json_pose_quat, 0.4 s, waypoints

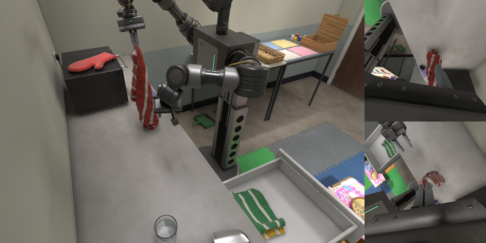R 535 29 1385, 0 38 -92, 93 -34 -14, 2. L 500 288 1160, -11 -53 -84, 96 -29 6, 50. Camera 767 1015 1739, -33 -70 -63, -90 43 0
{"right": {"position": [0.535, 0.029, 1.385], "rotation": [0.161, -0.812, -0.551, -0.109], "gripper": 0.002}, "left": {"position": [0.500, 0.288, 1.160], "rotation": [0.189, 0.776, 0.565, -0.208], "gripper": 0.050}}

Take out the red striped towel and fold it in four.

{"right": {"position": [0.537, 0.033, 1.405], "rotation": [0.167, -0.834, -0.515, -0.101], "gripper": 0.000}, "left": {"position": [0.485, 0.275, 1.147], "rotation": [0.289, 0.691, 0.615, -0.247]}}
